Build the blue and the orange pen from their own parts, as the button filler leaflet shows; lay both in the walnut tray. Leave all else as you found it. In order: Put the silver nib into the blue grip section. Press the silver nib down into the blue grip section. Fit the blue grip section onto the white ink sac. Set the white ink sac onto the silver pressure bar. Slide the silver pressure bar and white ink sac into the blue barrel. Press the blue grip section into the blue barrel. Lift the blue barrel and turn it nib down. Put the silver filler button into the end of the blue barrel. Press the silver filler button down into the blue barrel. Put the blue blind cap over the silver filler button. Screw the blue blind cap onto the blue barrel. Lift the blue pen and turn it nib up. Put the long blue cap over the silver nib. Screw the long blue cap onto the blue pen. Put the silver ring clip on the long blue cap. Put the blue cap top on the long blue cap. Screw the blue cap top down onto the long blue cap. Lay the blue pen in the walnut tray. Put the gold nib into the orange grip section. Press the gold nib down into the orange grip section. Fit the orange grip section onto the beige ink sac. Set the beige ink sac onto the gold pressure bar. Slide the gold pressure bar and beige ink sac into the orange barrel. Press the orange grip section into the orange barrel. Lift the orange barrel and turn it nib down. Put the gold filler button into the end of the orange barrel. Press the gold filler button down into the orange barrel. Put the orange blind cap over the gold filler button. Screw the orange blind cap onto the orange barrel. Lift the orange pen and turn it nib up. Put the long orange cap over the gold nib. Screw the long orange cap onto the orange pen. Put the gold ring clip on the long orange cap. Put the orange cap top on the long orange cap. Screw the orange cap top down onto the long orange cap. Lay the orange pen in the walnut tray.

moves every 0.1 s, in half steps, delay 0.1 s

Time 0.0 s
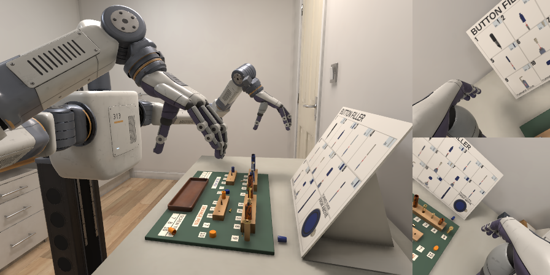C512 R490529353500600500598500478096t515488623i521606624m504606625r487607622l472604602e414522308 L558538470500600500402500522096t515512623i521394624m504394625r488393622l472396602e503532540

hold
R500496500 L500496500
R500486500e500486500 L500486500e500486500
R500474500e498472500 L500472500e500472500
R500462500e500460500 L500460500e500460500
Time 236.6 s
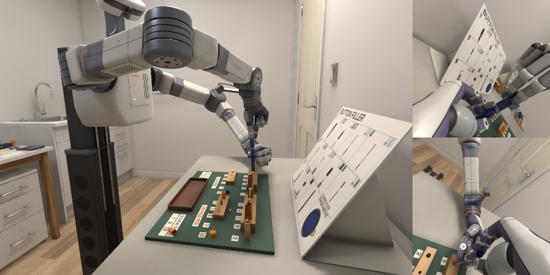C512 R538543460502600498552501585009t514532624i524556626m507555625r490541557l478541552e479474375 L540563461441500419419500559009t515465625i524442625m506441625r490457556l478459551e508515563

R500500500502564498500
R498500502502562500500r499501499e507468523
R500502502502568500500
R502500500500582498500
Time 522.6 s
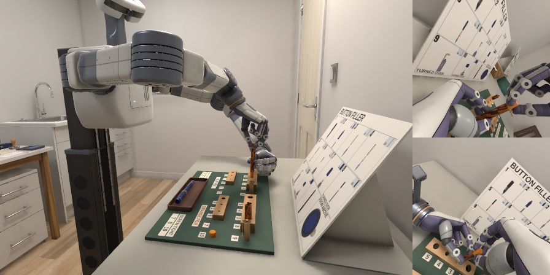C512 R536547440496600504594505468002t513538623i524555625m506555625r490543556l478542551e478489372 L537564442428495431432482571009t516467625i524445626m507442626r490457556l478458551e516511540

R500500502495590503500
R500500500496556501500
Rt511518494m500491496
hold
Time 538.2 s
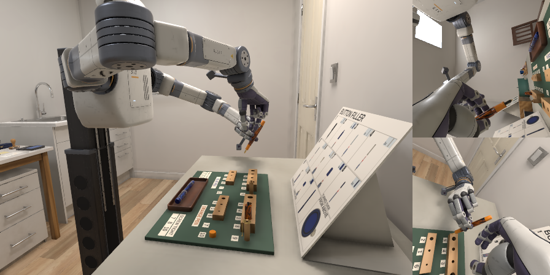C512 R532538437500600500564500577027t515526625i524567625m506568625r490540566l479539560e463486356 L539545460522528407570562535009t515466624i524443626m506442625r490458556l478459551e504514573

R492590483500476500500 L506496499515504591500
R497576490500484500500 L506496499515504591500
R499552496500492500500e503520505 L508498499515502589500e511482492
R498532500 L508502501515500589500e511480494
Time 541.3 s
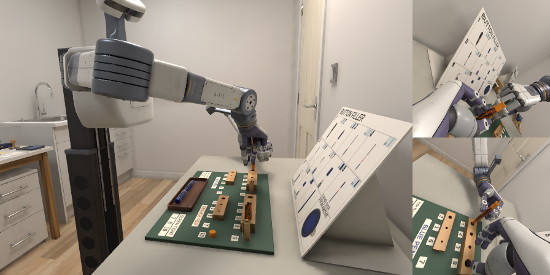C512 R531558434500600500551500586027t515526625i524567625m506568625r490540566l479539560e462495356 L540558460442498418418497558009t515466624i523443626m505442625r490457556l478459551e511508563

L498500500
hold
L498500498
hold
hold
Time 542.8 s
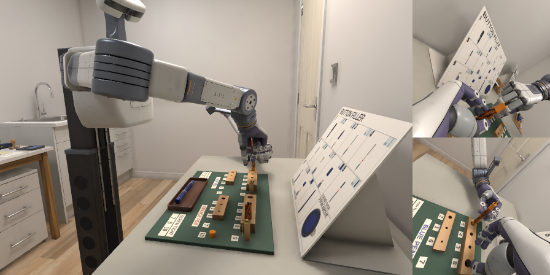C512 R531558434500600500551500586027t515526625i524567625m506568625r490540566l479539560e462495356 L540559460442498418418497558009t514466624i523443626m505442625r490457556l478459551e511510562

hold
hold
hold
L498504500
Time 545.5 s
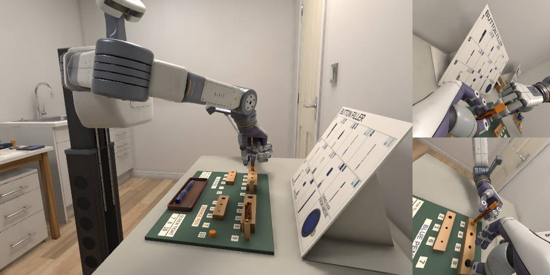C512 R531558434500600500551500586027t515526625i524567625m506568625r490540566l479539560e462495356 L540559460442498418419492558009t514466625i523444626m505442625r490457556l478459551e511508563

L500508500
L500508502
L500508502502500500500
hold
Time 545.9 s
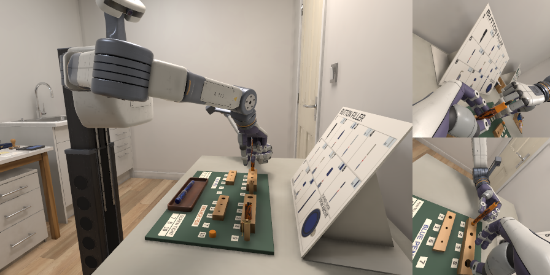C512 R530558434500600500551500586027t515526625i524567625m506568625r490540566l479539560e462495356 L540560460442498418419493558009t515467625i523444626m505442625r490457556l478459551e511509562

L500506500
hold
hold
L500504502
L500500502
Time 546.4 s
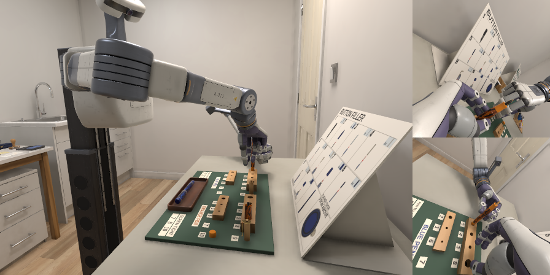C512 R530558434500600500551500586027t515526625i524567625m506568625r490540566l479539560e462495356 L541560460442498418419492558009t515467625i523444626m505442625r490457556l478459551e511509562

L500496500
L500490500
L500488500
L500490500
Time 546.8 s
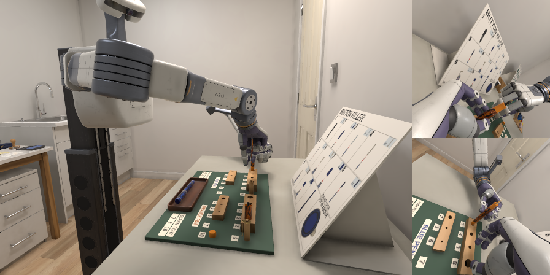C512 R531558434500600500551500586027t515526625i524567625m506568625r490540566l479539560e462495356 L541558460442499418419492558009t514467625i523444626m505442625r490457556l478459551e511508563

L500496500
hold
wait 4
L502500500
hold
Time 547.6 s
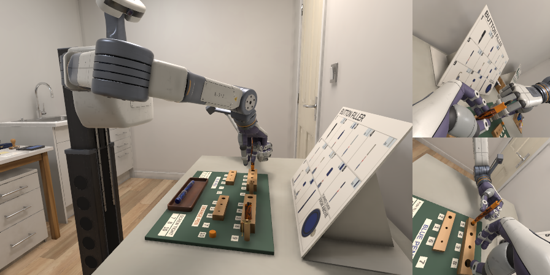C512 R531558434500600500551500586027t515526625i524567625m506568625r490540566l479539560e462495356 L541557460442499418419492558009t514467625i523444626m505442625r490457556l478459551e511507563

Lt503476491
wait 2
L500502498
hold
L500504500
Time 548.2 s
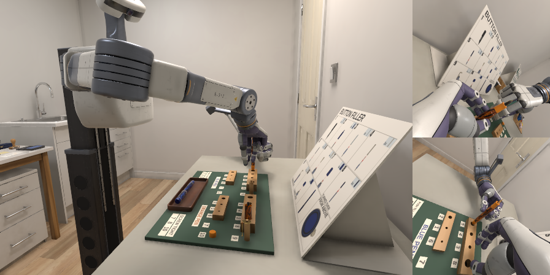C512 R531558434500600500551500586027t515526625i524567625m506568625r490540566l479539560e462495356 L541558460442499418419492558009t514466625i523444626m505442625r490457556l478459551e511507563

L500506500
L500510500
L500512500
L500510500
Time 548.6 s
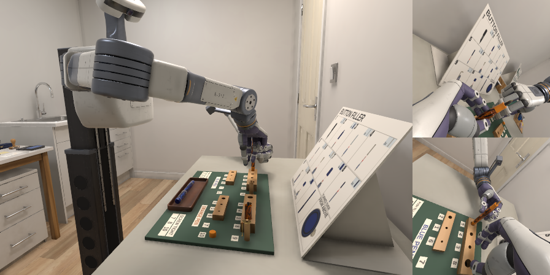C512 R531558434500600500551500586027t515526625i524567625m506568625r490540566l479539560e462495356 L541559460442499418419492558009t514466625i523444626m505442625r490457556l478459551e511508563

L500506500
hold
hold
hold
R499498482 L500504500
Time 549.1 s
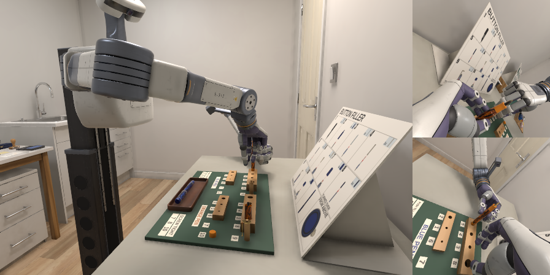C512 R531558434500600500551500586027t515526625i524567625m506568625r490540566l479539560e462495356 L541560460442499418419492558009t514466625i523444626m505442625r490457556l478459551e511509562

R494496461500504500500 L500510500
R488494430500510500500 L498512500
R484494403500514500500 L498510500
R482498386500518500500e427494457
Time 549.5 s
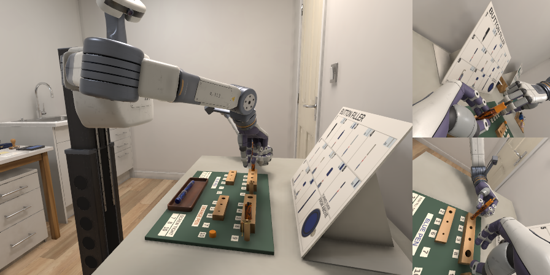C512 R529557423500600500555500583027t515526625i524567625m506568625r490540566l479539560e453495350 L541562460442499418419492558009t514466625i523444626m505442625r490457556l478459551e511510561

R481502382500520500500e425492461 L500502498
R481504378498520500500e422494465
R481506380500520500500e429494472
R482510388500518500500e438500479
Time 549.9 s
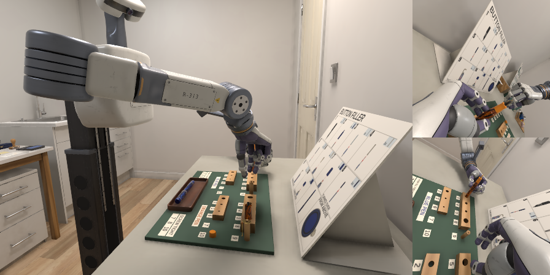C512 R525558402500600500565500576027t515526625i524567625m506568625r490540566l479539560e441494344 L541563460442499418419492558009t514466625i523444626m505442625r490457556l478459551e511511561

R483514396500516500500e448502484
R485518419498510502500
R490520442498506500500
R497520467500502500500
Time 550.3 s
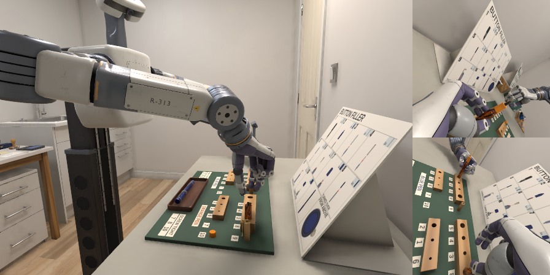C512 R521561379500600500573500568027t515526625i524567625m506568625r490540566l479539560e429494340 L541563460442499418419492558009t514466625i523444626m505442625r490457556l478459551e511511561

R499516482
hold
R500502498
hold
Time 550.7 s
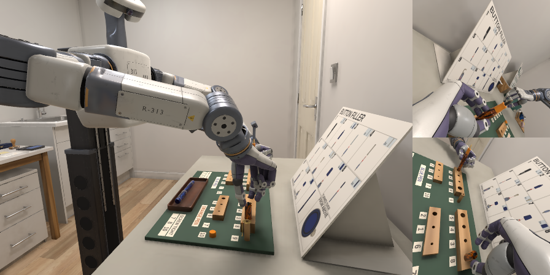C512 R521563375500600500574500567027t515526625i524567625m506568625r490540566l479539560e428495340 L541563460442499418419492558009t514466625i523444626m505442625r490457556l478459551e511511561

Lt504476491m500511494
hold
R500504502500500502500
R500508502497500504500
R500514502
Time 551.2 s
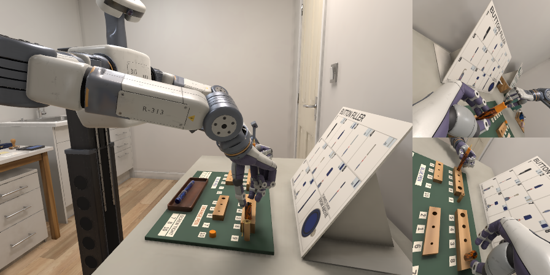C512 R521564375500600500574500567027t515526625i524567625m506568625r490540566l479539560e428495340 L541563460442499418419492558009t514467625i523444626m506443625r490457556l478459551e511511561

R500514502 Lm500510495
R498516500500500502500
R500514500
R500512500
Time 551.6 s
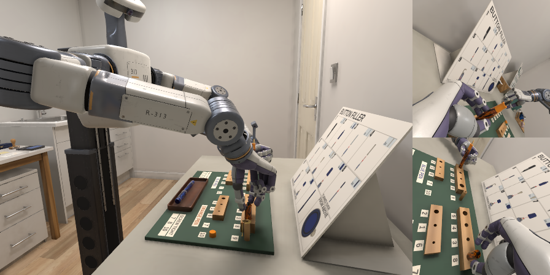C512 R521567375498600499574502567027t515526625i524567625m506568625r490540566l479539560e430496340 L541563460442499418419492558009t514467625i523444626m506443625r490457556l478459551e511511561

R500508500
R500504500
hold
hold
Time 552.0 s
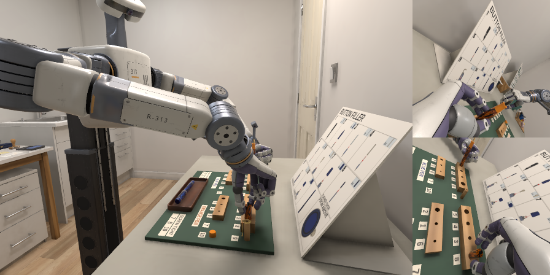C512 R521569376497600499574503567027t515526625i524567625m506568625r490540566l479539560e430496341 L541563460442499418419492558009t514467625i523444626m506443625r490457556l478459551e511511561

Rt500506500i500495500m500495500
hold
Ri500495500m500495500
Rt500505500i500495500m500495500
Rt500505500i500495500m500495500
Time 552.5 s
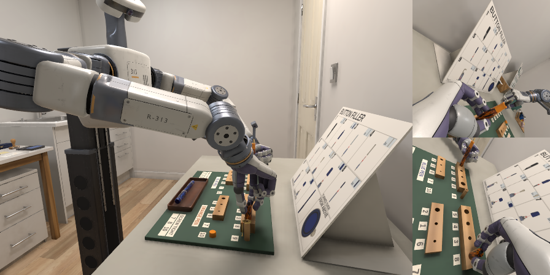C512 R521569376497600499574503567016t515531625i524562626m506562625r490540566l479539560e430496341 L541563460442499418419492558009t514467625i523444626m506443625r490457556l478459551e511511561

Rt500505500i500494500m500495500
Rt500500499i500494500m500499500
Rt500505498i499498499m500498499
Rt501510497i499498498m500496498r500500498l500500498
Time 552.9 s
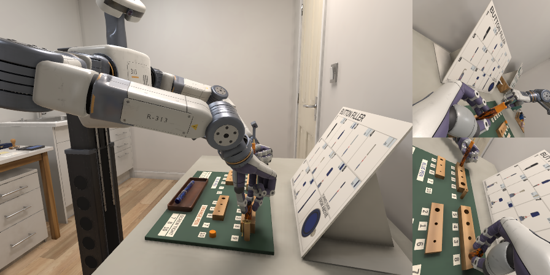C512 R521568376497600499574503567011t515532625i524557626m506559626r490540566l479539560e430496341 L541563460442499418419492558009t514467625i523444626m506443625r490457556l478459551e511511561

Rt501512497i499498498r500500497l501500497
Rt501509498
Rr500500497l501500497
Rr500500497
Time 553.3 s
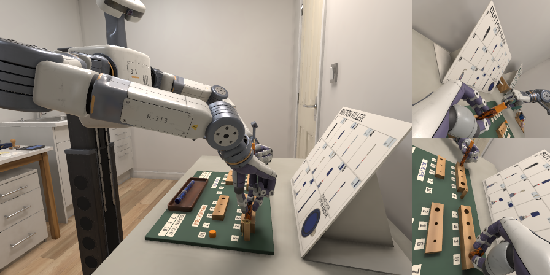C512 R521568375497600499574503567010t515534624i524558625m506559626r490540563l479539557e430496341 L541563460442499418419492558009t514467625i523444626m506443625r490457556l478459551e511511561

Rl500500498
Rr500500497l500500498
R500496500t500509498i499496499m500495498l500500498
R500490500r500501497l500501498
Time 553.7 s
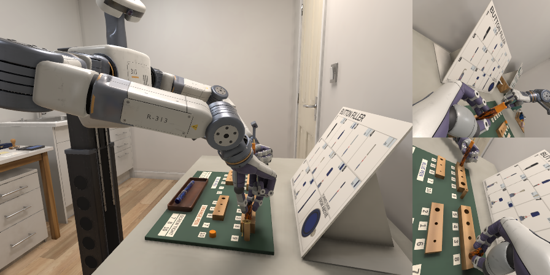C512 R521568375497600499574503567010t515534625i524558625m507559626r490540560l479539554e430496341 L541563460442499418419492558009t514467625i523444626m506443625r490457556l478459551e511511561

R500480500l500501498
R502468502t500509497 Lt505475490m499509495
R503450507t500510497r499501499l500501499
R504430517500498500500l500501499
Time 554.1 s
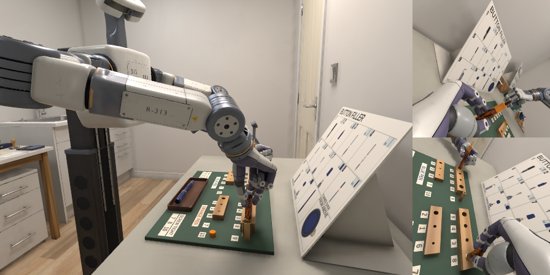C512 R521562376498600499574503567010t515535625i524559626m507559626r490541557l479541552e429494340 L541563460442499418419492558009t515466625i523443626m506442625r490457556l478459551e511511561

R507418533500496500500e504470499
R512410554500494500500i499495498m499494497r500501499l500501499 Le503496496
R517418575502494500500 L500500502
R523428594502494500500
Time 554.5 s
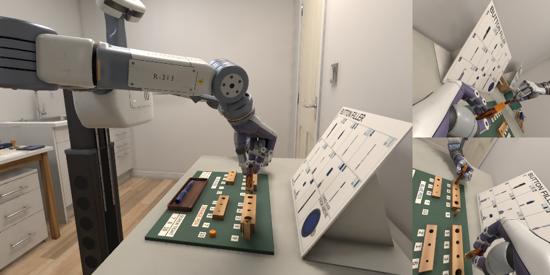C512 R523546384498600499572502570009t515534625i524558625m506559625r490542556l478542551e431490340 L541563460442499418419492558009t515466624i523443626m506442625r490457556l478459551e511510561

R524444602500492500500
R526452611500492500500
R528462615502492500500 Lt503476491m500510496
R527470619502492500500e577480539
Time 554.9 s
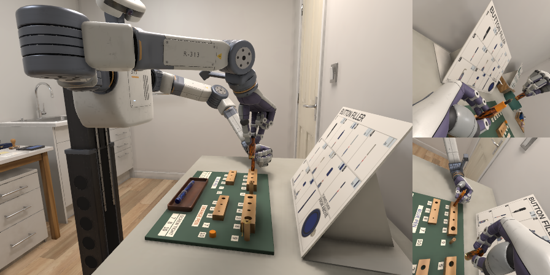C512 R528534407498600499568502573009t515534625i524558625m506559625r490542556l478542551e443486344 L541563460442499418419492558009t515466624i523443626m506442625r490457556l478459551e511510561

R527476619502494498500e580478548
R525480619502494498500e579480554
R526486615502492500500e577488558
R525490607500494500500e572490561
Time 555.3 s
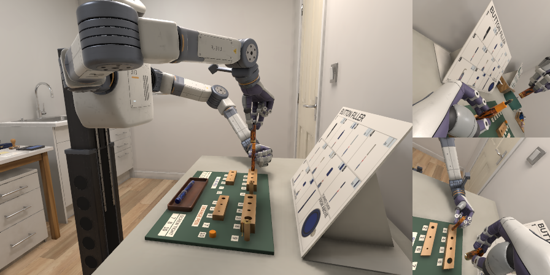C512 R535529435498600500563501577009t515534625i524558625m506559625r490542556l478542551e464481357 L541563460442499418419492558009t515466624i523443626m507442625r490457556l478459551e511510561

R522496596500496500500e560490557
R518498583500496498500e551494554
R514502571e540494546
R512508556
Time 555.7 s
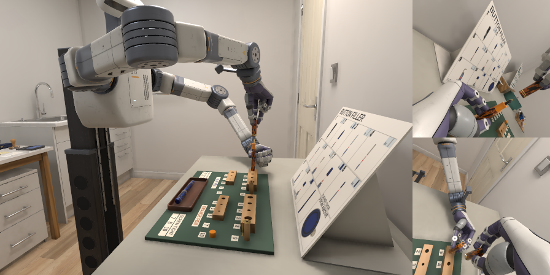C512 R538528451498600500561501579009t515534625i524558625m506559625r490542556l478542551e473480366 L541563460442499418419492558009t515466624i523443626m507442625r490457556l478459551e511510561

R509512538502500500500
R505512519
R503508507t499510497m500496498r500501500
hold
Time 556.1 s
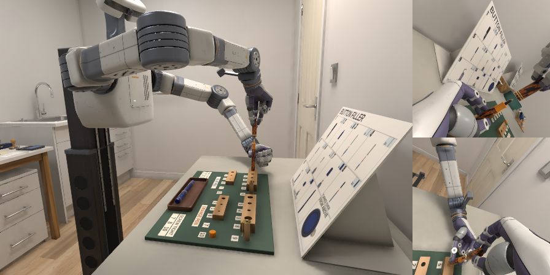C512 R540531458498600501561501579009t515534625i524558625m506559625r490542556l478542551e478480372 L541563460442499418419492558009t515466624i523443626m507442625r490457556l478459551e511510561

hold
hold
R498500500498500500500
R498502500
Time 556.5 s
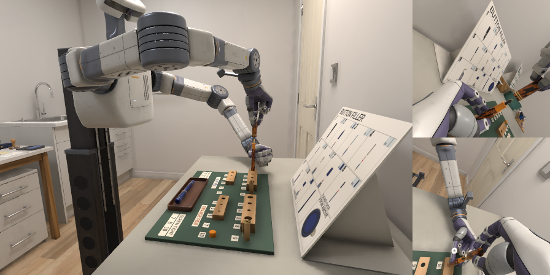C512 R540531459498600501561501579009t515535625i524558625m506559625r490543556l478542551e478480373 L541563460442499418419492558009t515466624i523443626m507442625r490457556l478459551e511510561

R500504500496500501500
R500508500496500501500
R500516500496500499500
R498522500498500500500
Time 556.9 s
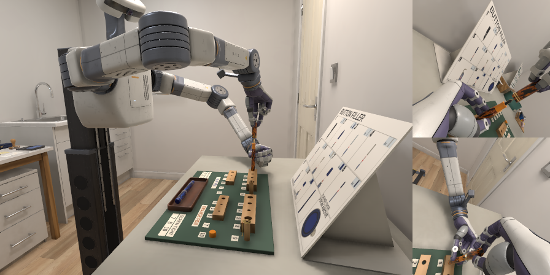C512 R540532458498600498561503579009t515535625i524558625m506559625r490543556l478542551e479480373 L541563460442499418419492558009t515466624i523443626m507442625r490457556l478459551e511510561

R498520500
R500514500
hold
hold
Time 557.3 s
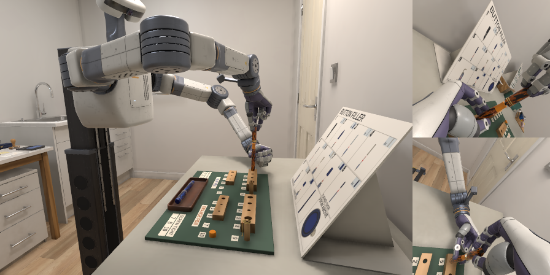C512 R540536458498600497561504579009t515535625i524558625m506559625r490543556l478542551e479482374 L541563460442499418419492558009t515466624i523443626m507442625r490457556l478459551e511510561

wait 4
R500500502
R500502502
R500508502
R500512500
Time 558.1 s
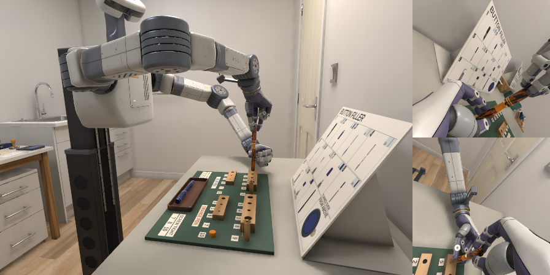C512 R540536459498600497561504579009t515535625i524558625m506559625r490543556l478542551e479482374 L541563460442499418419492558009t515466624i523443626m507442625r490457556l478459551e511510561

R500512500
R500508500
R500504500
R500502500
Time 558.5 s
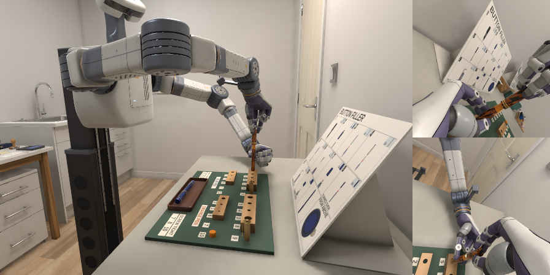C512 R540538459498600497561504579009t515535625i524558625m506559625r490543556l478542551e479483374 L541563460442499418419492558009t515466624i523443626m507442625r490457556l478459551e511510561

hold
hold
R500504500 Li498513495m499511495
R500510500
R500516500
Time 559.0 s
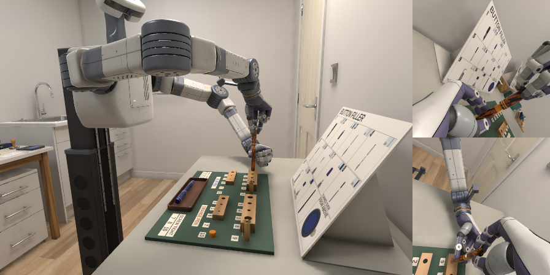C512 R540539459498600497561504579009t515535625i524558625m506559625r490543556l478542551e479484374 L541563460442499418419492558009t515466625i524443626m507442625r490457556l478459551e511510561

R500520500
R500516500e502500500
R500510500
hold
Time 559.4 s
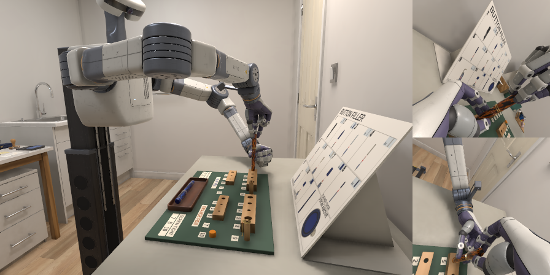C512 R540542459498600497561504579009t515535625i524558625m506559625r490543556l478542551e479485374 L541563460442499418419492558009t515466625i524443626m507442625r490457556l478459551e511510560

R498504500
hold
hold
R500500500498532500500t501511497m500495498e500498500
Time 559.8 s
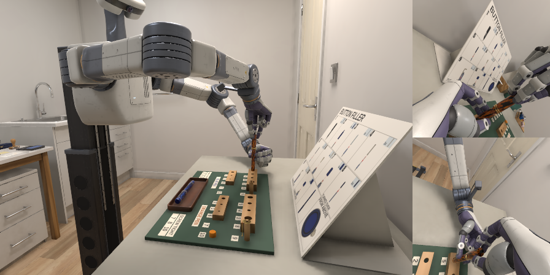C512 R540543459498600497561504579009t515535625i524558625m506559625r490543556l478542551e479484374 L541563460442499418419492558009t515466625i524443626m507442625r490457556l478459551e511509560

R500500500498564498500
R500500502498582498500t501512496m500494498
R500500502498588498500
R500500502498596498500
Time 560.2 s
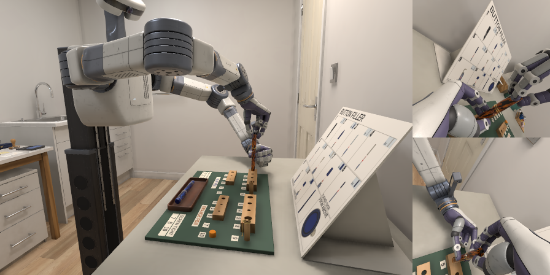C512 R540543459497600497589504545009t515535624i524558625m506559625r490543556l478542551e480483375 L541563460442499418419492558009t515466624i524443626m507442625r490457556l478459551e511510560

R500502500496604497500e537492566
R500502500496610497500
R502500500496614497500e541500593
R500502502496614497500
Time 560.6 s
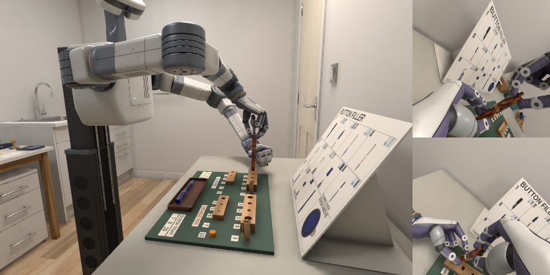C512 R540543459498600498592502461009t515535624i524558625m506560626r490543556l478542551e489482391 L541563460442499418419492558009t515466625i524443626m507442625r490457556l478459551e511510560

R500500502496614497500e532512602
R498502502496608499500t501509498m499494498e524488600
R498500500496572499500t500503499i500498499m500498499
Rt500499500i500501500m500501500
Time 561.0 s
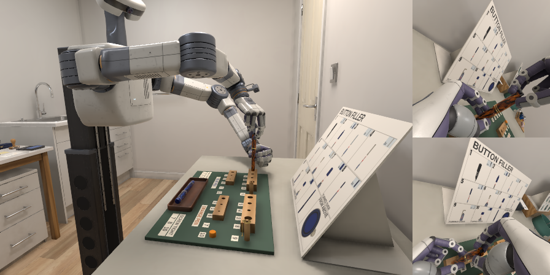C512 R540543459498600497545498411010t514534625i524558625m506560626r490543556l478542551e494481409 L541563460442499418419492558009t515466625i524443626m507442625r490457556l478459551e511510560

Rt500497500i500503500m500503500 Lt504476490
Rt500496500i500505500m500505500
Rt501495500i500506500m500505500r500500503l500499501
Rm500503500r500498506l501498505
